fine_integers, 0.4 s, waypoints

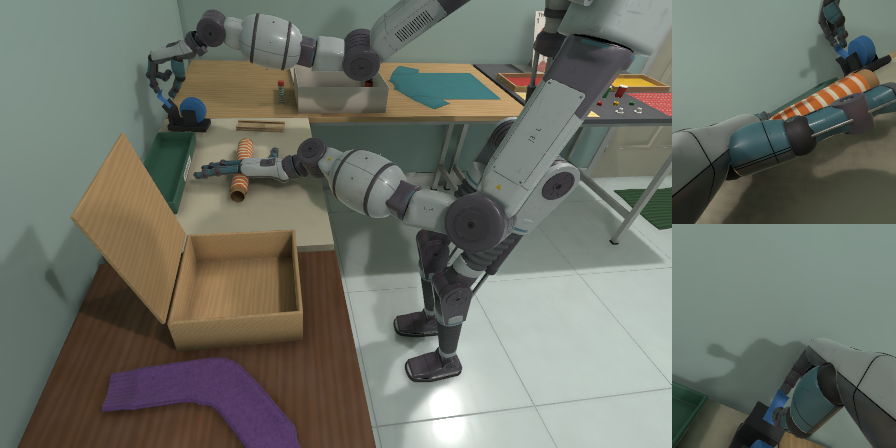R 925 -415 907, 27 -4 -96, 96 -11 27, 10, tips 22 37 153, 24 80 155, 8 55 93. L 680 -79 733, 46 -7 -88, -89 0 -46, 119, tips 155 -9 50, 37 -177 119, 6 -190 125. Base. Camera 555 831 1384, -13 -76 -64, -99 12 6
92513,-41460,90659,21837,19400,2627,1014,2165,3686,15298,2364,8024,15464,832,5455,9272,67968,-7944,73343,-19600,19961,-5614,11900,15488,-895,4952,3734,-17740,11913,633,-18977,12543,0,0,0

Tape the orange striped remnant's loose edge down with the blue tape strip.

92817,-41660,90970,21767,19350,2651,344,2123,4121,15299,2377,7412,15471,794,5456,9258,67918,-7944,73223,-19602,19960,-5630,11900,15505,-881,4959,3791,-17777,11912,615,-18965,12529,-1,1,0
